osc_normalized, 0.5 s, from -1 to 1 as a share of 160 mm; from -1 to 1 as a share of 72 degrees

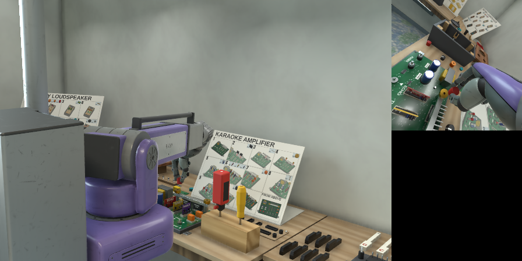R 619 361 117, 1 -1 -100, 14 99 -1, 13, tips 15 34 122, 24 61 123, 7 62 123, -8 29 64, -17 31 57. Base. Camera -525 -779 646, 72 67 -21, 68 -73 3

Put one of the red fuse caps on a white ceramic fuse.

[-0.306, 0.216, 0.001, 0.002, 0.003, 0.505, 1.00, 0.000, 0.000, 0.000, 0.000, 0.000, 0.000, 0.000, 0.000, 0.000, 0.000, 0.000, 0.000, 0.000, 0.000, 0.000, 0.000, 0.000, 0.000]
